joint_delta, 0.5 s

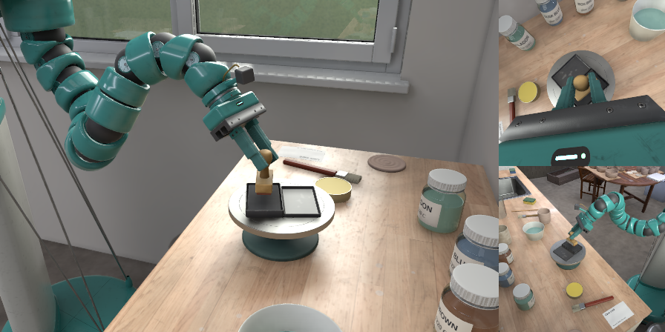R joints 44 17 30 29 59 -38 28, 469 -703 172, 39 -56 -73, -82 -58 0, 26. Torso joints 640. Camera 199 -1341 501, 31 84 -44, 94 -35 0

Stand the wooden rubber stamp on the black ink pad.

R502496500501498504504474
